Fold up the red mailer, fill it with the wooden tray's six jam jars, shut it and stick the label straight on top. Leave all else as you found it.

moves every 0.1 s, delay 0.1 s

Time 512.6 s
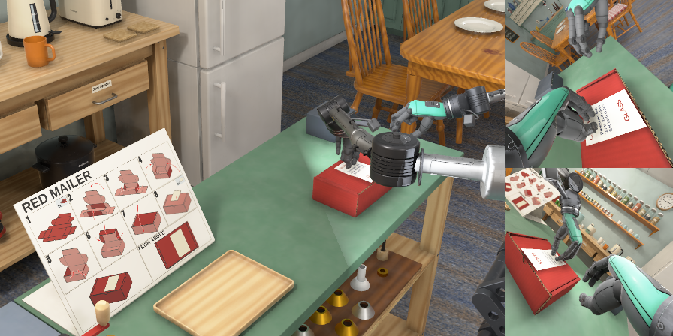C530 R604708674457590507411457511021t515528624i524565625m506565625r490540566l479539559e728672690 L566721648501600500452501412010t515465625i521439626m504441625r488441622l473439609e572663549

R506489553497495486500
R505488554497496485500 Li501499500
R503491542497496488500
R501496519 Lt498505500i501500500
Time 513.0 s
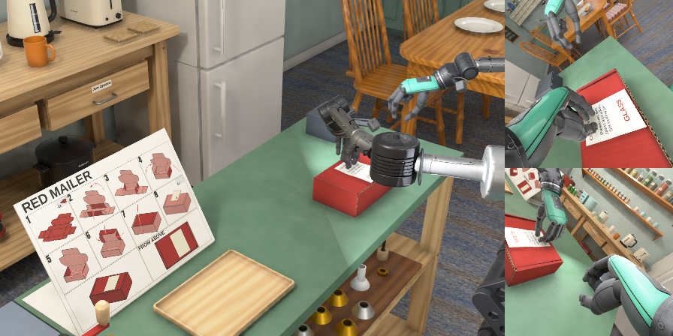C530 R607703693473596502404473507021t515528624i524565625m506565625r490540566l479539559e727668691 L566721648501600500452501412011t515465625i522439626m504441625r488441622l473439609e572663549

R500500504500499498500 Li500501500
Lm499495503
Lt498503501i499502500
L498507499
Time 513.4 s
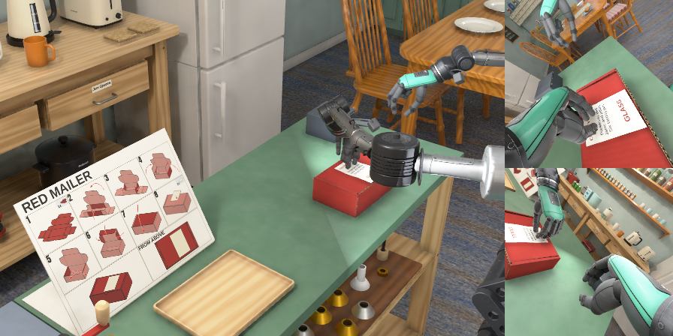C530 R607703694474597502404474506021t515528624i524565625m506565625r490540566l479539559e726668691 L566721649501600500452501412011t514467625i521440626m504441625r488441622l473439609e572663549

L497507500
R499501500 L496507501t499501501i500501500
L495507502t499501500
L495507502t498500500
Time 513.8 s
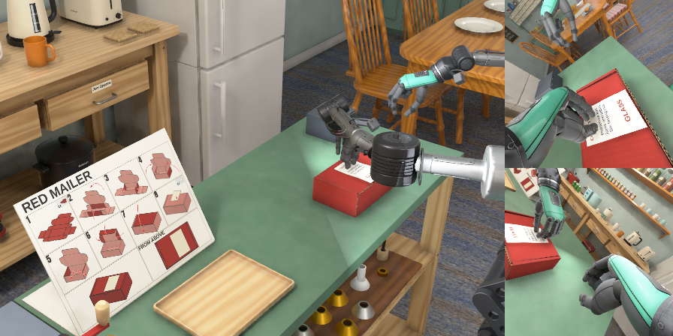C530 R607703693474597502404474506021t515528624i524565625m506565625r490540566l479539559e726668691 L565721649502600500452501412011t516467625i521441626m504441625r488441622l473439609e573663550

hold
Lm500494503
Lt497499500
hold
Lt497498499
hold
L501505497t497498499
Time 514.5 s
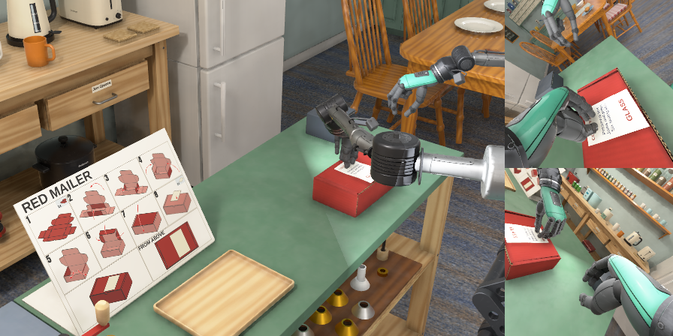C530 R607703693474597502404474506021t515528624i524565625m506565625r490540566l479539559e726668691 L565721649502600500452501412009t514466624i521442626m504442625r488441622l473439609e573663551

L507500491
L513498487t500499500
L516499485t502500500
L515501487m500498500
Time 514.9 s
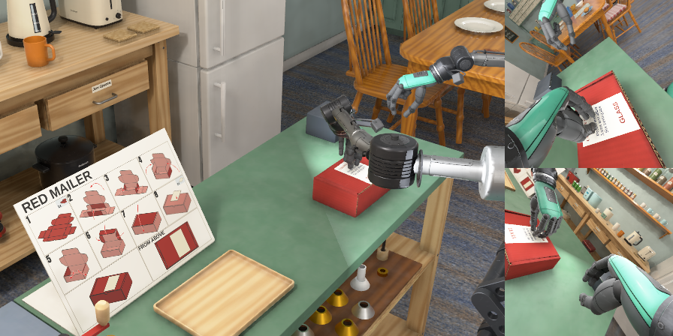C530 R607703693474597502404474506021t515528624i524565625m506565625r490540566l479539559e726668691 L570720645501600500452500412010t514465624i521442626m504437628r488441622l473439609e571662544

L512505490m500500499
L507506493m500501499
L503505496m500502500
hold
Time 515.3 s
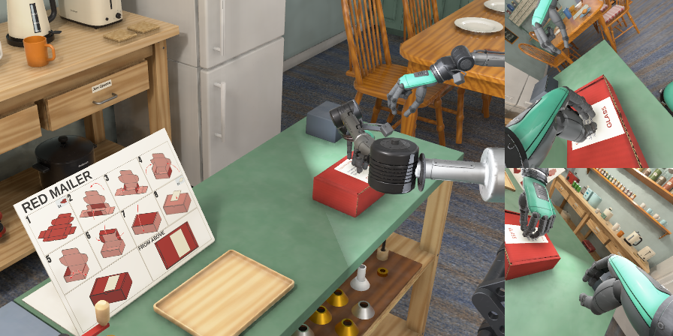C530 R607703694474597502404474506021t515528624i524565625m506565625r490540566l479539559e726668691 L573721643501600500452501412010t515465624i521442626m504439626r488441622l473439609e571662541

Lm500502500
Lm500502500
hold
L500505499m501502500
L500506499
L499507498
L499507498
hold
L499508498
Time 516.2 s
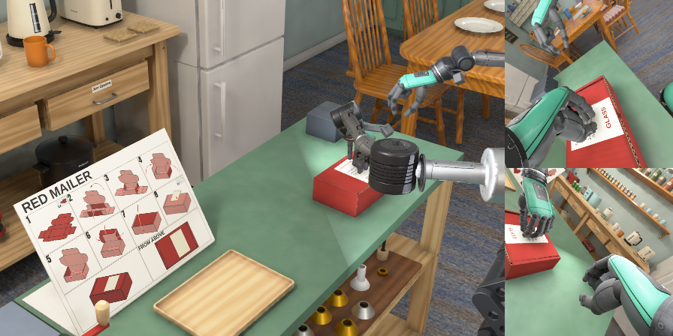C530 R607703693474597502404474506021t515528624i524565625m506565625r490540566l479539559e726668691 L573721643501600500452501412007t515464624i521441626m505442625r488441622l473439609e571663541

hold
Lt501500501
hold
Lt501501501m499500502
L502505497
L506500493
L510498489m500499501
L513497487m500498501
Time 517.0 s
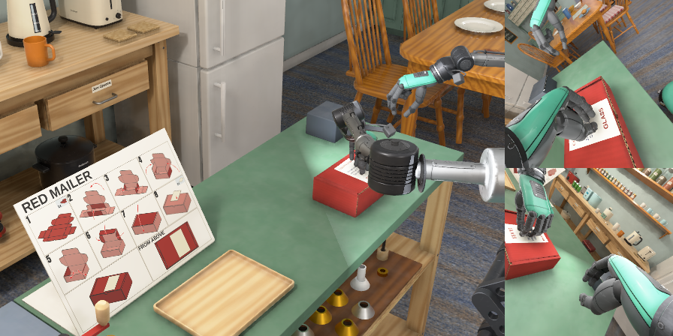C530 R606704694474597502404474506021t515528624i524565625m506565625r490540566l479539559e726668691 L575721640501600499452500412008t516465625i521441626m504443626r488441622l473439609e570662538

L513500488m500498500
L511504491t499500499m500499499
L508506495
L503504497
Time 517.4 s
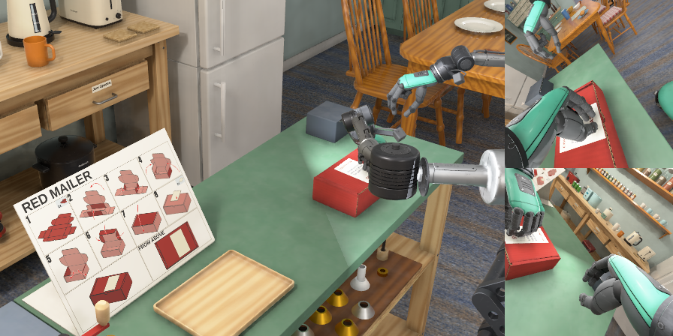C530 R607703693474597502404474506021t515528624i524565625m506565625r490540566l479539559e726668691 L580721637501600500452500412008t515465624i521442626m504442625r488441622l473439609e570662534

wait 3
L500504499t501500501m501499501
L500506499
hold
L501507500
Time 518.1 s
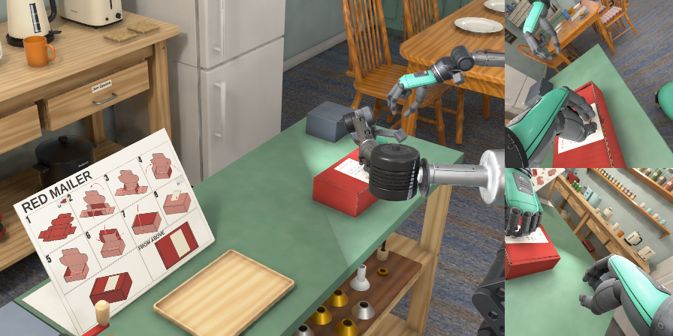C530 R607703693474597502404474506021t515528624i524565625m506565625r490540566l479539559e726668691 L580721636501600500452501412007t515464625i521442626m504442625r488441622l473439609e570662534

Lt501501500
hold
Lm499498501
hold
L500507499
Lt502500500
